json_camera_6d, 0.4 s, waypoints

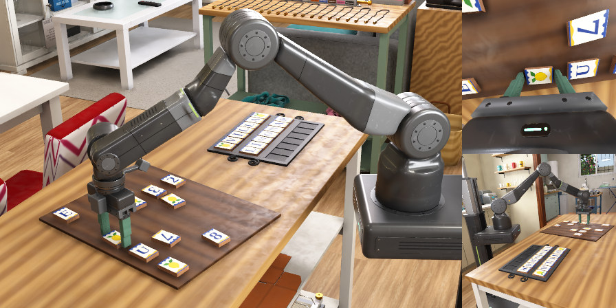R -256 180 1514, 2 90 43, 72 29 -63, 64. Camera 834, -2 -90 -43
{"arm": {"position": [-0.256, 0.180, 1.514], "rotation": [0.691, -0.329, 0.644, 0.723, 0.285, -0.630], "gripper": 0.064}}

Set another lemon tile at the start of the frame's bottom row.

{"arm": {"position": [-0.256, 0.179, 1.515], "rotation": [0.691, -0.328, 0.644, 0.723, 0.286, -0.629], "gripper": 0.042}}
